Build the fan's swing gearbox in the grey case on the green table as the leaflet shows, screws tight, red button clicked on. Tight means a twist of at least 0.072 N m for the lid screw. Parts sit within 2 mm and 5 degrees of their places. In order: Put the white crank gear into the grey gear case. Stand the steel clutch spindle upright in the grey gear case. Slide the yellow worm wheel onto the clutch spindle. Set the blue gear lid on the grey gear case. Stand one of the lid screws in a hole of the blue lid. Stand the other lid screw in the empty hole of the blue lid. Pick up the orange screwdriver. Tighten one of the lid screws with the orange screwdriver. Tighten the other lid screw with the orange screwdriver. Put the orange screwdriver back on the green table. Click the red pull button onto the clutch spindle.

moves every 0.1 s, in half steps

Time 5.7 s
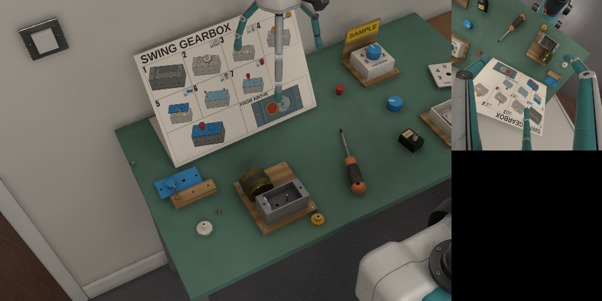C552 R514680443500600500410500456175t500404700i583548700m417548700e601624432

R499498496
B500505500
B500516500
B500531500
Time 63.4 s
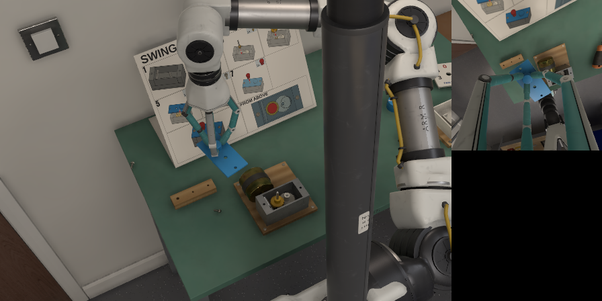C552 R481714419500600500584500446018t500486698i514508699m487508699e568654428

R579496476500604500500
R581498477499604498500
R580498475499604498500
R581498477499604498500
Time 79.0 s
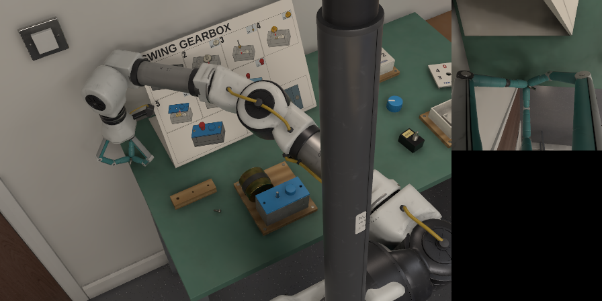C552 R421766448500600507494507400004t500494666i509504667m491504667e507687416

hold
R501498497
hold
R501496497
R501480497
R501460497
R503444497e496474491
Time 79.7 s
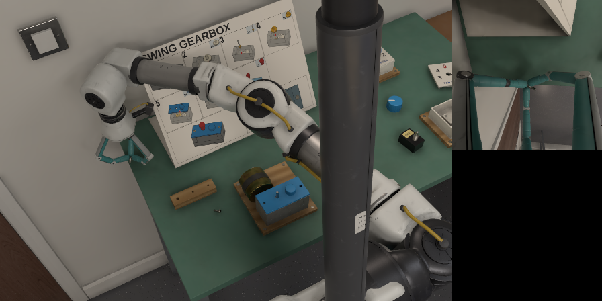C552 R421764448500600507494507400004t500494666i509504667m491504667e507685416

R506440493
R510438492
R513440490
R519440488
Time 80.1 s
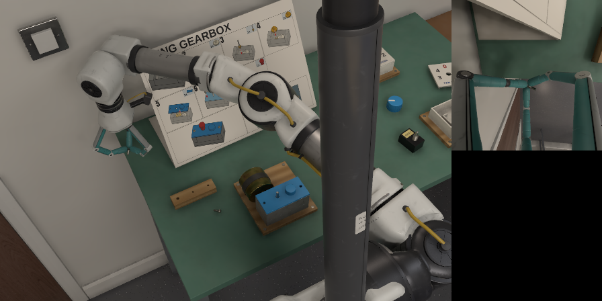C552 R422754448500600507494507400004t500494666i509504667m491504667e508679415

R525442486
R535444480504502500500
R546446474512504497500
R569450462521506498500
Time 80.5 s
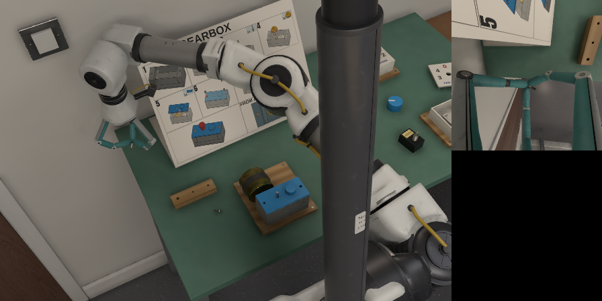C552 R427746446500600510493510401004t500494666i509504667m491504667e515671417

R588458451529510497500
R606470441531512497500
R613484438532512494500
R615494438530512495500
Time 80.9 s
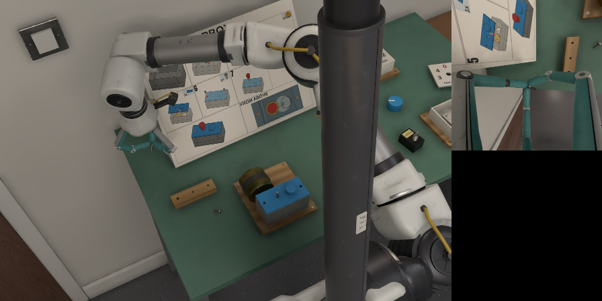C552 R443740439502597526488526404004t500494666i509504667m491504667e529655418

R617498437529510493500e561422476
R617500437529510493500e552426469
R619500436529512493500e543430462
R617502437529512493500e533436459
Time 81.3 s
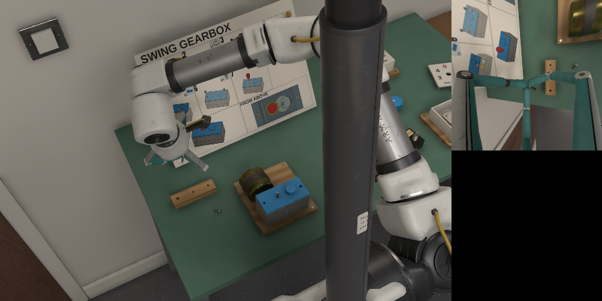C552 R462740430507591542483542411004t500494666i509504667m491504667e539642414

R619502441529512491500e526440456
R616502440529512491500
R616502440529512491500
R616502440529512491500e501468463
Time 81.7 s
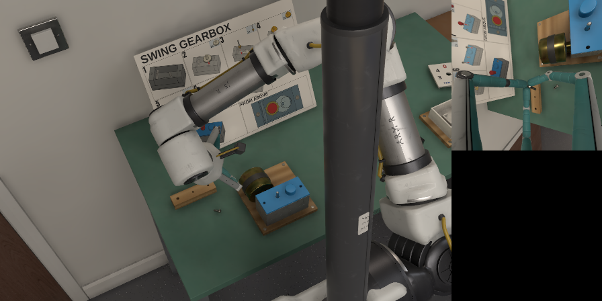C552 R481740422513582556480557420004t500494666i509504667m491504667e542632406

R617502441529512491500e497482475
R611502444528512489500e485486474
R603504449526510490500
R578514459520508492500
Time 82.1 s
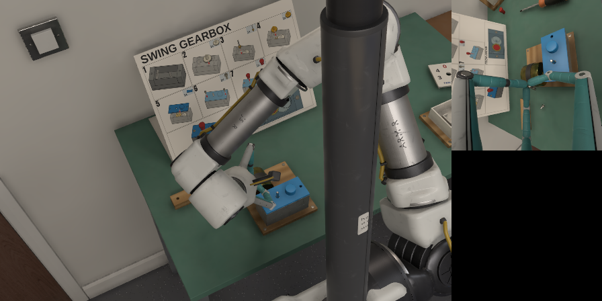C552 R500740414520572567478570432004t500494666i509504667m491504668e541628400

R553524471515506494500
R528532483
R512534491
R505528496
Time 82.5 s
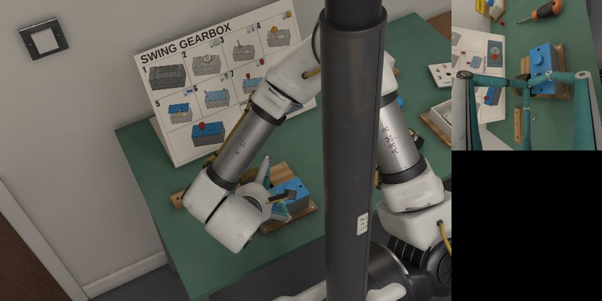C552 R507744411523567571478574437004t500494666i509504667m491504668e535629397

R501518497
hold
hold
hold
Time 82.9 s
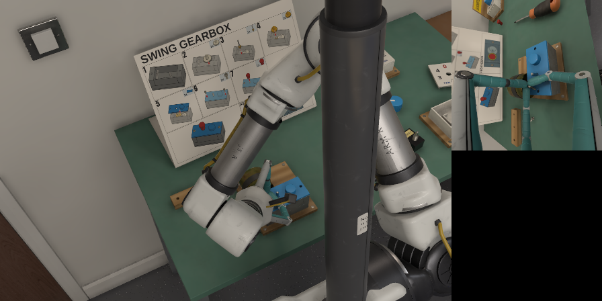C552 R507747411523567571478574437004t500494666i509504667m491504668e533630398

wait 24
R498502494
R495504493
R494506491
R495506493
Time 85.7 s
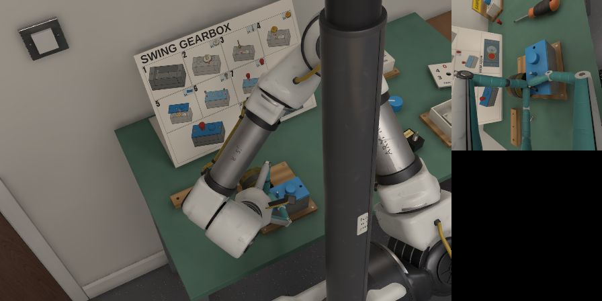C552 R507747410524567571478574437004t500494666i509504667m491504668e532631398

R497504493
R497502493
R496500491
hold
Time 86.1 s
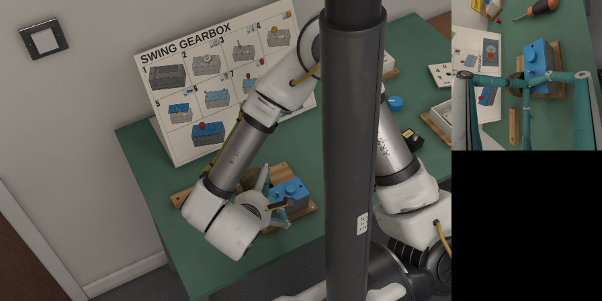C552 R506748410524567571479574437004t500494666i508504667m491504668e530631398

R497498493
hold
hold
hold
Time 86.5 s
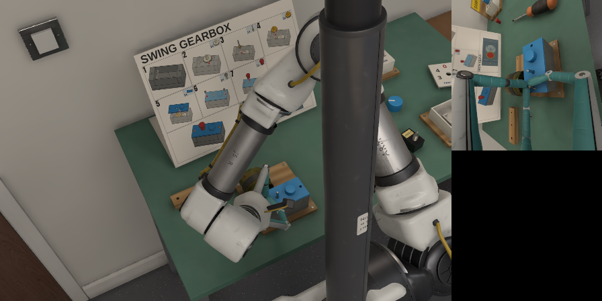C552 R506748409524567571478574437004t500494666i509504668m491504668e530631397

hold
hold
hold
Rt500499500i498500499
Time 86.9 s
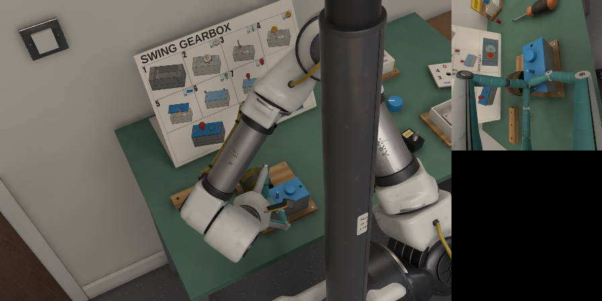C552 R506748409524567571478574437004t500494666i509504668m491504668e530631397

Rt500496501i500502500m500501500
Rt500492501i504504500m497503500
Rt500491501i505504500m495504500
Ri505503500
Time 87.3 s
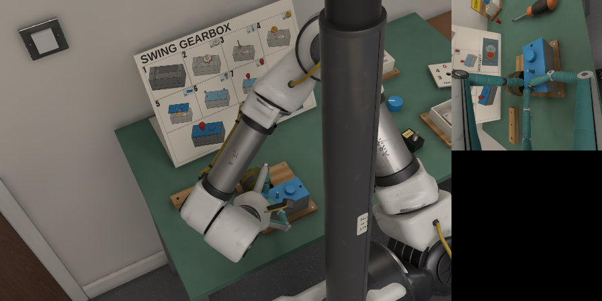C552 R506748409524567571478574437014t500487668i512507667m488507668e530631397

Rt500497500i504503500
Rm499500500
hold
hold
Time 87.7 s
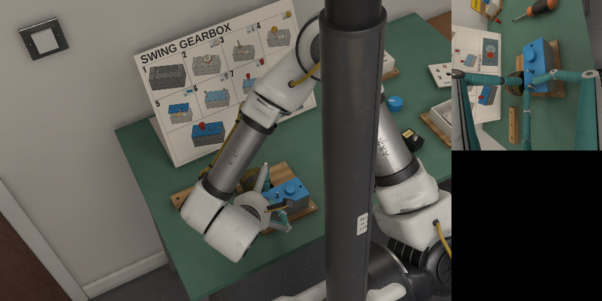C552 R506748409524567571478574437020t500484668i515509667m486508668e530631397

hold
R501498497498500501500
R501498497493500503500
R499498498484500504500
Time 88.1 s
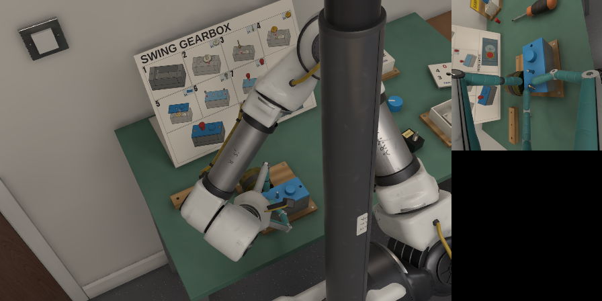C552 R506748409523568570478573436021t500484668i515509667m486508668e531631398

R499496498471500509500i499500501
R499496496460500513500i499499500
R499496496449500518500
R500498496443500520500
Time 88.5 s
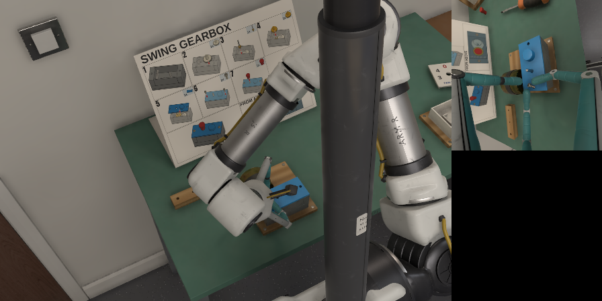C552 R506749408519581555474558423020t500484668i515509668m486508668e547633408

R500500496440500521500
R499502496440500521500
R498504494442500521500
R498506494447500519500e622582553
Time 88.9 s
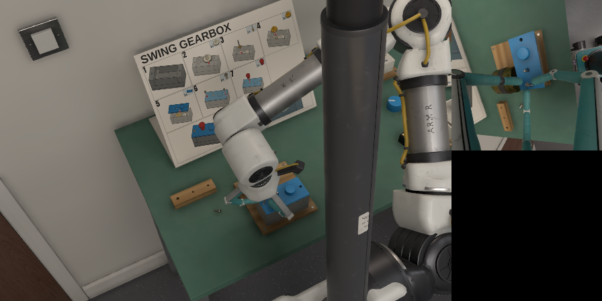C552 R505751405509596525469527409020t500484668i515508667m486508668e572643421

R498504494455500516500
R496504495465500514500
R498502494476500509500
hold
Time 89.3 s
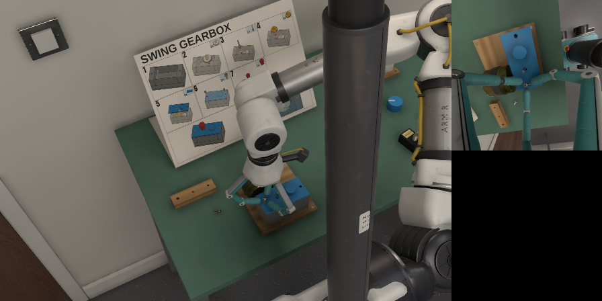C552 R504752403501600503468503405020t500484668i515508667m486508668e585653427

hold
R499498496498500501500
hold
hold
hold
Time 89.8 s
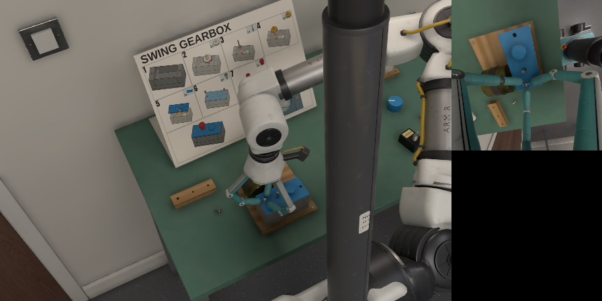C552 R504752403500600501468500405020t500484668i515508667m486508668e586655427

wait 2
R498502501t500501500m501500500
R499504503t500504498i496498498m504498498
R499504503t500502500i498499500m502499500
Rt500502499i498499499m502498499
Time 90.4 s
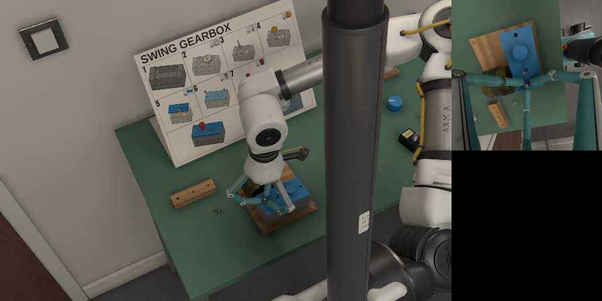C552 R504753404500600500468500405015t500486667i512507667m488507667e586655427

Rt500506497i494496497m507496496
R498498494t500501500i499499500m501499500
R497496493t500504498i495497498m505497498
R497494493i496498499
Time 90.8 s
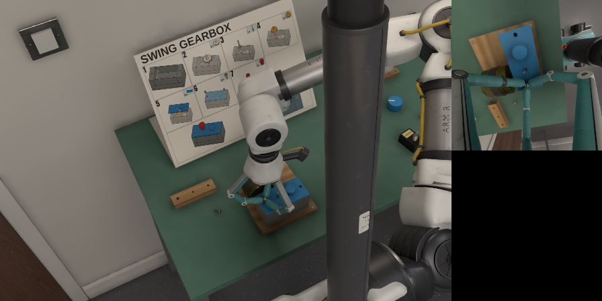C552 R504753403500600501468500405007t500490665i509505665m492504665e586655427

R496492491t500503499i496498499
R496494491t500501501i498499500m501500500
R496494489i500500501
R496496489t500500501i501500501m499501501
